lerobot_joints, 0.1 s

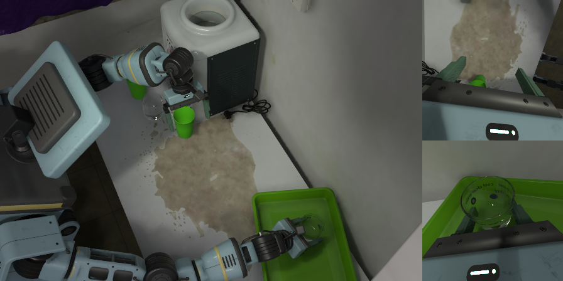R joints 99 29 -31 37 -119 35 -23, 854 -433 50, 88 10 -47, 11 -99 0, 70. L joints 132 1 -60 50 -92 103 -39, 629 -16 243, 0 -32 -95, -100 1 0, 110. Torso joints 261. Camera 291 -871 1501, 24 50 -83, 91 -42 1
{"right_j1.pos": 99.1, "right_j2.pos": 28.7, "right_j3.pos": -30.6, "right_j4.pos": 36.9, "right_j5.pos": -119.3, "right_j6.pos": 34.8, "right_j7.pos": -23.5, "right_grip.pos": 64, "left_j1.pos": 132.1, "left_j2.pos": 1.4, "left_j3.pos": -60.2, "left_j4.pos": 50.4, "left_j5.pos": -92.2, "left_j6.pos": 102.6, "left_j7.pos": -39.1, "left_grip.pos": 100, "t1.pos": 261.5}

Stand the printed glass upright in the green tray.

{"right_j1.pos": 98.5, "right_j2.pos": 27.7, "right_j3.pos": -30.2, "right_j4.pos": 34.5, "right_j5.pos": -117.7, "right_j6.pos": 32.8, "right_j7.pos": -26.1, "right_grip.pos": 46, "left_j1.pos": 132.1, "left_j2.pos": 1.5, "left_j3.pos": -60.1, "left_j4.pos": 50.5, "left_j5.pos": -92.2, "left_j6.pos": 102.6, "left_j7.pos": -39.1, "left_grip.pos": 100, "t1.pos": 261.5}
